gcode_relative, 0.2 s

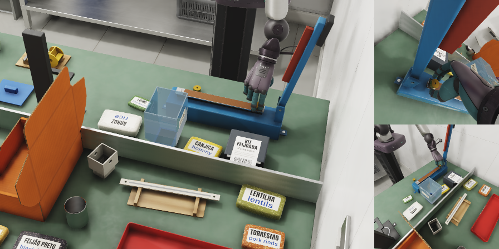R 622 25 923, 2 0 -100, 91 -41 2, 30, tips 14 24 125, 23 69 126, 6 69 126, -10 41 66, -21 39 60. Base. Camera 1843 -239 2055, -70 2 -71, -1 100 4

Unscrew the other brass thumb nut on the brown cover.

G91 G1 X0.0 Y0.0 Z0.0 A0.0 B0.0 C0.0 S29.6
